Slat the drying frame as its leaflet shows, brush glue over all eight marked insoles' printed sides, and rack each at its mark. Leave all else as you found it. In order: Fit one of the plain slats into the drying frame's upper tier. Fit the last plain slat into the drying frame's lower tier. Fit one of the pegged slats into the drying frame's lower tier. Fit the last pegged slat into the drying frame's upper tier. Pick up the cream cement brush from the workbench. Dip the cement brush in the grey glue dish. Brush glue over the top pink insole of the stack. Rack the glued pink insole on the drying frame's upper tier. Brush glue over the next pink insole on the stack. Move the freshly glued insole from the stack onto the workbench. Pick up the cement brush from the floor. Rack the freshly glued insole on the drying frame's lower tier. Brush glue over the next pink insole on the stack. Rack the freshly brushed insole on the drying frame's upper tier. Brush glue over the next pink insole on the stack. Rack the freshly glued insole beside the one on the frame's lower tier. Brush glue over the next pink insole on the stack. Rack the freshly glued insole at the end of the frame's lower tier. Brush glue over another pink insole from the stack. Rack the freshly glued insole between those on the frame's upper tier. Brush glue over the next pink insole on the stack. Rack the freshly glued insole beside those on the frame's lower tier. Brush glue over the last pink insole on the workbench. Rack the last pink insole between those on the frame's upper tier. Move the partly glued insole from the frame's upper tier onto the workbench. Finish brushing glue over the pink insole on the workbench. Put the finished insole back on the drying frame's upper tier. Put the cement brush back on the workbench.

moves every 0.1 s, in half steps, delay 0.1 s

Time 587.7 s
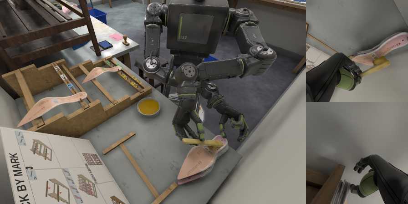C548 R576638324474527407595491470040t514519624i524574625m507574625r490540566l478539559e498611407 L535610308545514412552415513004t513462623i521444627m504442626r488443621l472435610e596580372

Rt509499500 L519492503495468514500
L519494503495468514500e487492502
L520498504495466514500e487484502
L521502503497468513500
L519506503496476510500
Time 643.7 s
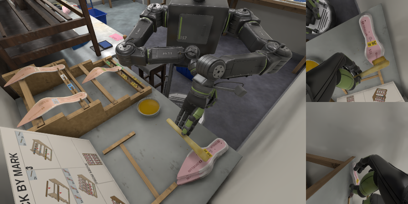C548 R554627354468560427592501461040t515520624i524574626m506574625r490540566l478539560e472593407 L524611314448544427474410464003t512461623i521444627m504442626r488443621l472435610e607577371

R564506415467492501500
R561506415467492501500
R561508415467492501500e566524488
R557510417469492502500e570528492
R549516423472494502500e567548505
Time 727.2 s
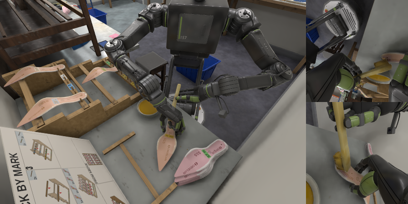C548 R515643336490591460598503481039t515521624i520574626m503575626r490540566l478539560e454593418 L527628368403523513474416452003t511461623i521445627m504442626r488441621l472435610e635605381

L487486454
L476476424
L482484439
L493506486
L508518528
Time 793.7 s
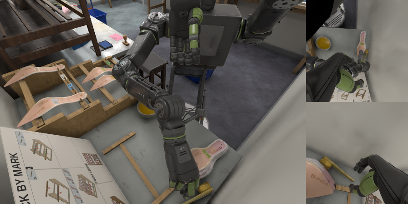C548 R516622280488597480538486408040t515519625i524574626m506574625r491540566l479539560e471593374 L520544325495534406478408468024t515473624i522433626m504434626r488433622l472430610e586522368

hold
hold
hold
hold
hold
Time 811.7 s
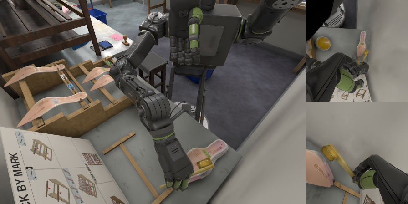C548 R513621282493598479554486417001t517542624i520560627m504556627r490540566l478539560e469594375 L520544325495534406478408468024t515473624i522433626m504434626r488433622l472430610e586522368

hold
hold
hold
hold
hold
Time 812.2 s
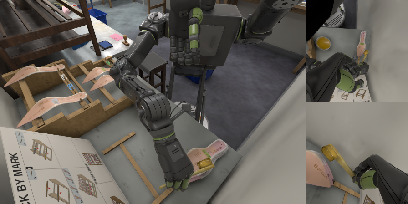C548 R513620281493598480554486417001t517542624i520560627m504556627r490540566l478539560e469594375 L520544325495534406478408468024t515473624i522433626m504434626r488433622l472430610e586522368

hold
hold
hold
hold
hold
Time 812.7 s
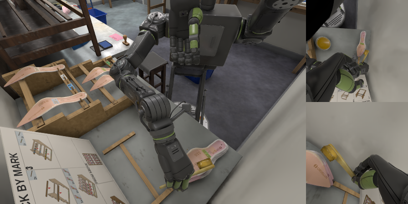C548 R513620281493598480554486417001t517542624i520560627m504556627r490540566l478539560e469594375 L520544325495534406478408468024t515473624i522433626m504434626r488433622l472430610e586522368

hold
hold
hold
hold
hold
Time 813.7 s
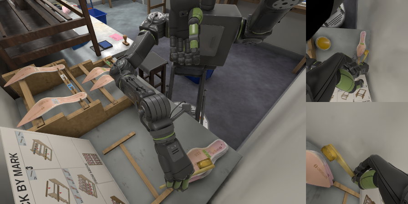C548 R513620281493598480554486417001t517542624i520560627m504556627r490540566l478539560e469594375 L520544325495534406478408468024t515473624i522433626m504434626r488433622l472430610e586522368

hold
hold
B496499499
B485496497
B470491493
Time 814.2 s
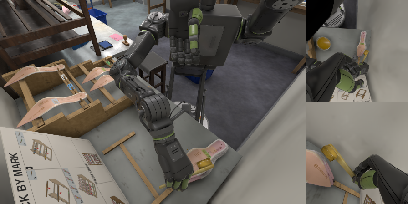C548 R512621283493598480554487417001t517542624i520560627m504556627r490540566l478539560e468594378 L520544326495534406478408468024t515473624i522433626m504434626r488433622l472430610e585522370

R501490511497500500500 B457487490
B451486489
B452487489
R503502497 B460489491
B474492494
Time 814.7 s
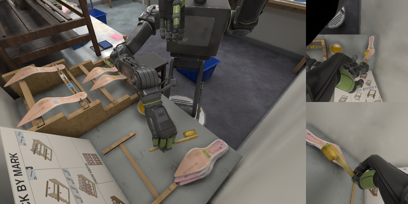C548 R504619313492597478551485415001t517542624i520560627m504556627r490540566l478539560e464594407 L514543357491533406477408470024t515473624i522433626m504434626r488433622l472430610e581522394

B489497498
hold
hold
hold
hold
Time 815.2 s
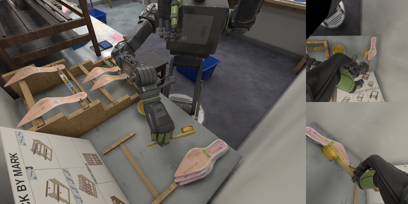C548 R504621313492598480550486415001t517542624i520560627m504556627r490540566l478539560e464594410 L514544356491534406477408469024t515473624i522433626m504434626r488433622l472430610e581522397

hold
hold
hold
hold
hold
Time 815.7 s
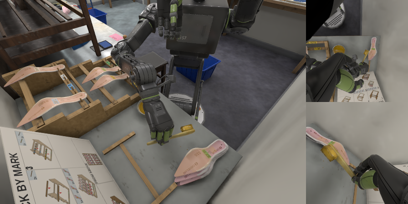C548 R504620314492598479550486415001t517542624i520560627m504556627r490540566l478539560e464594410 L513544357491534406476408469024t515473624i522433626m504434626r488433622l472430610e580522397

hold
hold
hold
hold
hold
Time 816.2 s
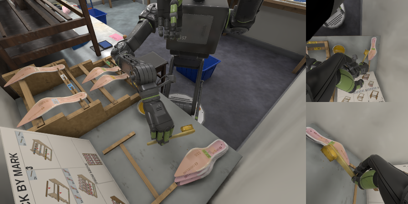C548 R504620314492598479550486415001t517542624i520560627m504556627r490540566l478539560e464594410 L513544357491534406476408469024t515473624i522433626m504434626r488433622l472430610e580522397

hold
hold
hold
hold
hold
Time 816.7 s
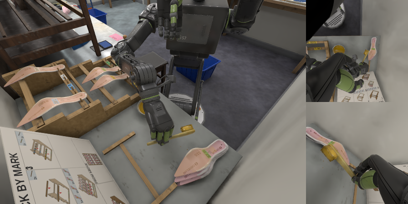C548 R504620314492598479550486415001t517542624i520560627m504556627r490540566l478539560e464594410 L513544357491534406476408469024t515473624i522433626m504434626r488433622l472430610e580522397

hold
hold
hold
hold
hold
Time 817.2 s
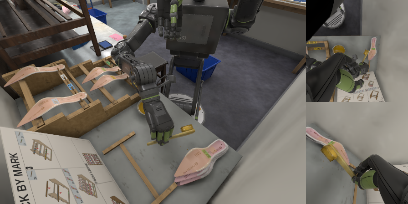C548 R504620314492598479550486415001t517542624i520560627m504556627r490540566l478539560e464594410 L513544357491534406476408469024t515473624i522433626m504434626r488433622l472430610e580522397

hold
hold
hold
hold
hold
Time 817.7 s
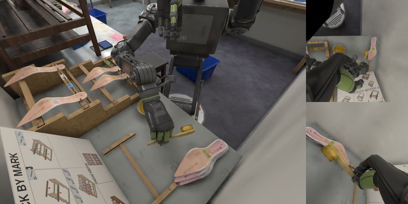C548 R504620314492598479550486415001t517542624i520560627m504556627r490540566l478539560e464594410 L513544357491534406476408469024t515473624i522433626m504434626r488433622l472430610e580522397

hold
hold
hold
R505498504500496500500
R505500507498492499500
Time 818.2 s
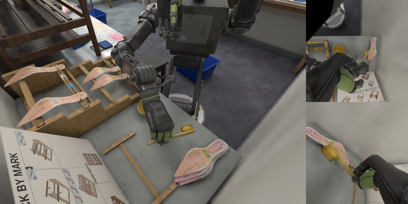C548 R504620315492598479551486415001t517542624i520560627m504556627r490540566l478539560e464594410 L513544357491534406476408469024t515473624i522433626m504434626r488433622l472430610e580522397

R508504512496482499500
R512506516496474499500
R515506519496468499500
R516508522494464498500
R517510523494464498500
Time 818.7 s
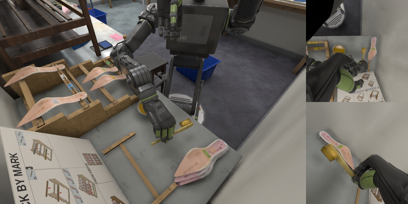C548 R507622319500597474571482432001t517542624i520560627m504556627r490540566l478539560e462598413 L513544357491534406476408469024t515473624i522433626m504434626r488433622l472430610e580522397

R517510523496464499500
R516508522496464499500
R517508520495464496500
R517510520494464498500
R517508520494464498500
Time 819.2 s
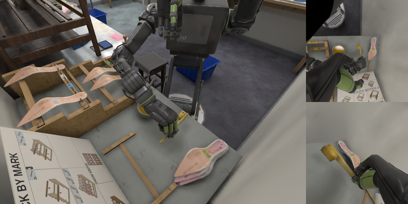C548 R512626324512595472589477460001t517542624i520560627m504556627r490540566l478539560e463601414 L513544357491534406476408469024t515473624i522433626m504434626r488433622l472430610e580522397

R517510520496464499500
R517510520496464499500
R516510522496464499500
R517510520494464498500
R517512520494464498500
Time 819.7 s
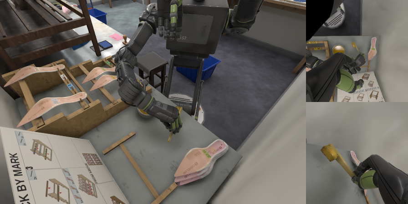C548 R516629329524593473596474494001t517542624i520560627m504556627r490540566l478539560e467602411 L513544357491534406476408469024t515473624i522433626m504434626r488433622l472430610e580522397

R517518520496466499500
R514528515497472500500
R509536511497482500500
R505540507500492500500
R503536503
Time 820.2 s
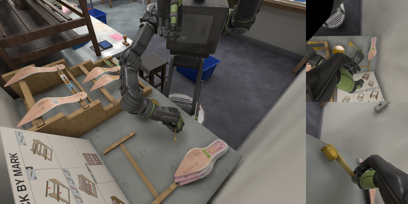C548 R519637333531592477595472516001t517542624i520560627m504556627r490540566l478539560e472604409 L514544357491534406476408469024t515473624i522433626m504434626r488433622l472430610e580522397

R502518501
R502504501499500502500
hold
hold
hold
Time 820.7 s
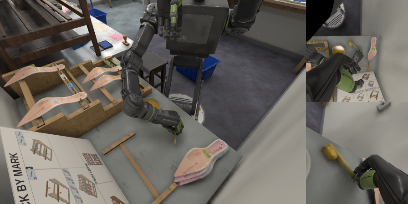C548 R519640333531592477595473516001t517542624i520560627m504556627r490540566l478539560e473605409 L513544357491534406476408469024t515473624i522433626m504434626r488433622l472430610e580522397

hold
hold
hold
hold
hold
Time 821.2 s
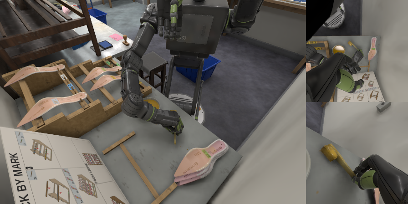C548 R519640333531592477595473516001t517542624i520560627m504556627r490540566l478539560e473605409 L513544357491534406476408469024t515473624i522433626m504434626r488433622l472430610e580522397

hold
hold
hold
hold
hold
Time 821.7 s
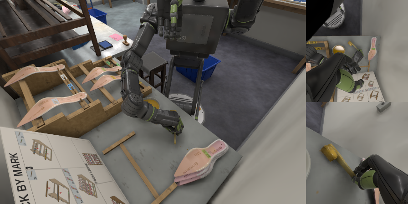C548 R519640333531592477595473516001t517542624i520560627m504556627r490540566l478539560e473605409 L513544357491534406476408469024t515473624i522433626m504434626r488433622l472430610e580522397

hold
hold
hold
hold
hold
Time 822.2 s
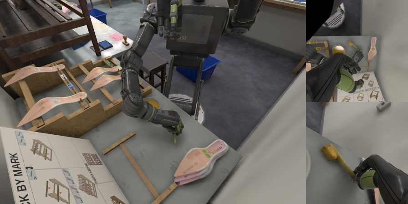C548 R519640333531592477595473516001t517542624i520560627m504556627r490540566l478539560e473605409 L513544357491534406476408469024t515473624i522433626m504434626r488433622l472430610e580522397

hold
hold
hold
hold
hold
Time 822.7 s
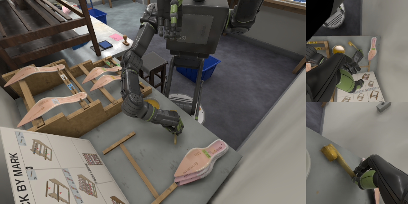C548 R519640333531592477595473516001t517542624i520560627m504556627r490540566l478539560e473605409 L513544357491534406476408469024t515473624i522433626m504434626r488433622l472430610e580522397

hold
R502502501
R502506501
R503508503
R503508503
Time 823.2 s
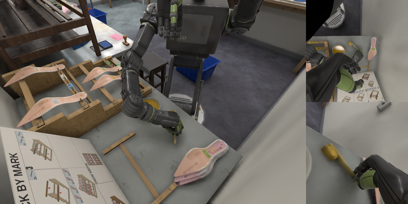C548 R519641333531592477595473516001t517542624i520560627m504556627r490540566l478539560e473605410 L513544357491534406476408469024t515473624i522433626m504434626r488433622l472430610e580522397

R502506501
R502504501
R502504501
R502504501
R503502503
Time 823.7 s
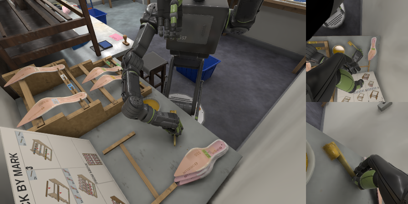C548 R519644333531592477595473516001t517542624i520560627m504556627r490540566l478539560e474606410 L513544357491534406476408469024t515473624i522433626m504434626r488433622l472430610e580522397

R503502503
hold
R502498501
hold
hold
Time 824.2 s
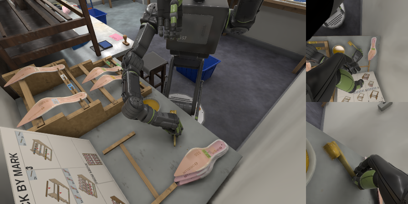C548 R519644333531592477595473516001t517542624i520560627m504556627r490540566l478539560e474606409 L513544357491534406476408469024t515473624i522433626m504434626r488433622l472430610e580522397

hold
hold
hold
hold
Rt497491500i500504500m500507500
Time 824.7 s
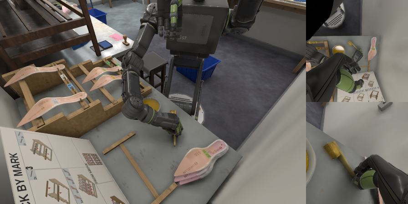C548 R519644333531592477595473516001t517542624i520560627m504556627r490540566l478539560e474606409 L513544357491534406476408469024t515473624i522433626m504434626r488433622l472430610e580522397

Rt497489499i500506500
Rt498491498i500506500
Rt498486499i500506500m500507499
Rt498493501i500503500
Rt498496502i501502499
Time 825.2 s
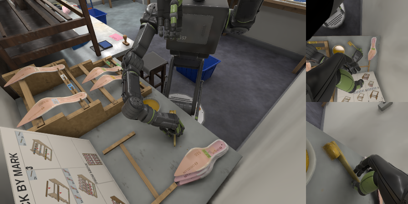C548 R519644333531592477595473516024t513528622i520568627m504566626r490540566l478539560e474606410 L513544357491534406476408469024t515473624i522433626m504434626r488433622l472430610e580522397

Rt499500502i501500499
Rt500501503i500499499
Rt501500502
Rt502500502
Rt503498500
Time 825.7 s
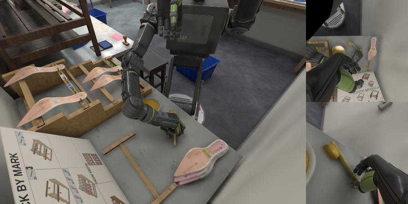C548 R519643333530592476595473516023t513529626i521567626m504567626r490540566l478539560e474606410 L513544357491534406476408469024t515473624i522433626m504434626r488433622l472430610e580522397

Rt503497499
R503502503t503496497
Rt503495496
R502492504t503495496
R500472503
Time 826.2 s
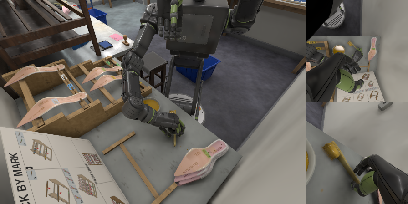C548 R519643333530592477595473516027t516526622i521567626m504567626r490540566l478539560e474606410 L514544357491534406476408469024t515473624i522433626m504434626r488433622l472430610e580522397

R498446506t499500502
R488424514500504500500t497503503
R474420527503508500500t496504503i500500499 L503500503502498501500
R456436547504516501500 L504504501503496503500
R445452563506524502500 L504514498506490505500
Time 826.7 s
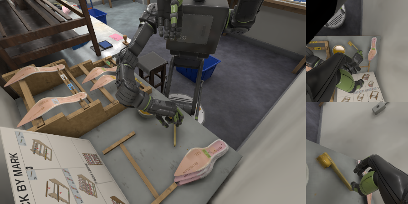C548 R513626338528593476596474509025t513527624i521567625m504567626r490540566l478539560e463604415 L514544357492535407478408468024t515473624i522433626m504434626r488433622l472430610e580522397

R441460571507526501500 L504524495512482511500
R440462572507526501500e421502575 L507532492518476513500
R443466572506526502500 L511536491519474514500
R443468572506528502500 L512538489521472516500
R443472575509530502500 L512538489521472516500
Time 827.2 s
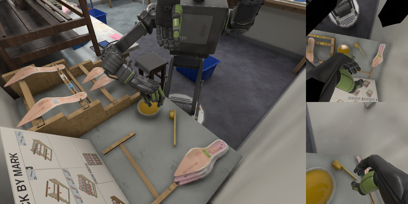C548 R495617358519595474595476482024t512528624i521567625m504567626r490540566l478539560e442605435 L516554355506549413498413451024t515473624i522433626m504434626r488433622l472430610e580527393

R444476576509530502500 L511538491521472516500
R444478579509530502500 L511538491520472517500
R447480579507530504500 L511538491518472516500
R450482576506530502500 L512538489519472514500
R456486568506526502500 L512538489521472516500
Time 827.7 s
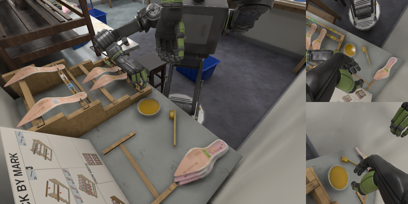C548 R479611378509597476586481453024t512528624i521567625m504567626r490540566l478539560e429598462 L518566352519566427525425439024t515473624i522433626m504434626r488433622l472430610e582534386

R468490552506518502500 L511538488521474516500
R481492531504512501500 L511540488521474516500
R494494513 L512540486519472514500
L510540485518472516500
L510540485520472517500
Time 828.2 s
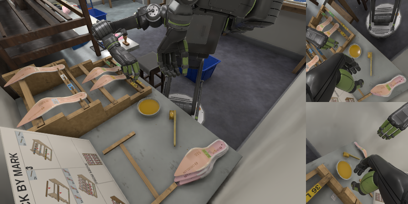C548 R474610386505597478581483444024t512528624i521567625m504567626r490540566l478539560e426593473 L521578349525581447552443436024t515473624i522433626m504434626r488433622l472430610e587543380

L509540487521472516500
R502498501 L509540487521472516500
L508542485520472517500
L506544484518474516500
L507546482519474514500
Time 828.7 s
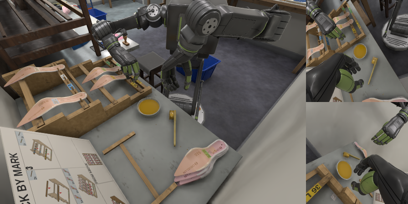C548 R474610386505597478581483444024t512528624i521567625m504567626r490540566l478539560e426593473 L522591346522593470575464444024t515473624i522433626m504434626r488433622l472430610e594553374

L506544484521472516500
L506546481520472517500
L504548480518472516500
L504548480521472516500
L504548480521472516500
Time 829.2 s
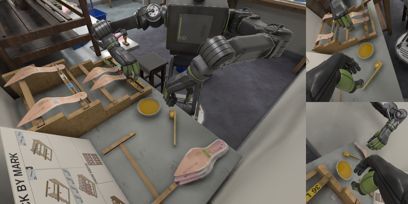C548 R474610386505597478581483444024t512528624i521567625m504567626r490540566l478539560e426593473 L522605341513599493591486462024t515473624i522433626m504434626r488433622l472430610e600564371

L504548480518472516500
L503548481518472516500
L503554481520474517500
L504562480518474516500
L503566484516478512500
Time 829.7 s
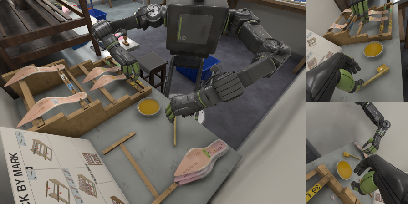C548 R474610386505597478581483444024t512528624i521567625m504567626r490540566l478539560e426593473 L522620336497599513599505485024t515473624i522433626m504434626r488433622l472430610e606577370

L504562493508488507500
L503548500
L502522501
L502502501500500500500
hold
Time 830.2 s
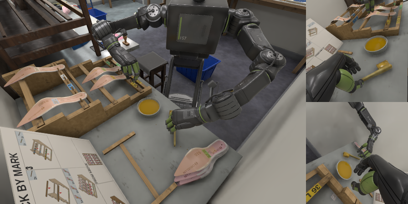C548 R474610386505597478581483444024t512528624i521567625m504567626r490540566l478539560e426593473 L522630335493598516599508491024t515473624i522433626m504434626r488433622l472430610e607584370

hold
hold
hold
hold
hold
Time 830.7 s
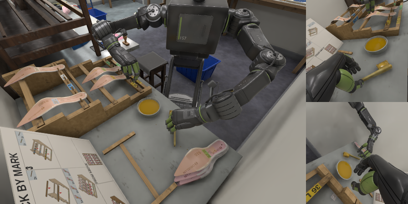C548 R474610386505598478581483444024t512528624i521567625m504567626r490540566l478539560e426593473 L522630335493598517599508491024t515473624i522433626m504434626r488433622l472430610e607584370

hold
hold
hold
L502516504
L500534506500502500500
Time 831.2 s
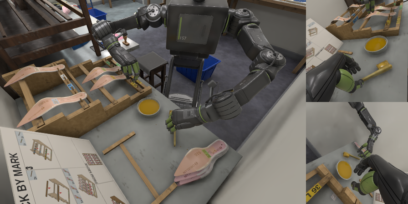C548 R474610386505597478581483444024t512528624i521567625m504567626r490540566l478539560e426593473 L522632335493598516599508491024t515473624i522433626m504434626r488433622l472430610e607584370

L500540506
L500532506
L502518504
hold
hold
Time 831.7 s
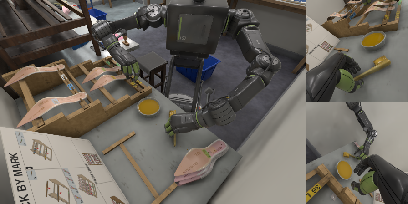C548 R474610386505598478581483444024t512528624i521567625m504567626r490540566l478539560e426593473 L522639336494598517599508490024t515473624i522433626m504434626r488433622l472430610e606588371

hold
L502500501
L502504501
L503506503
L503506503
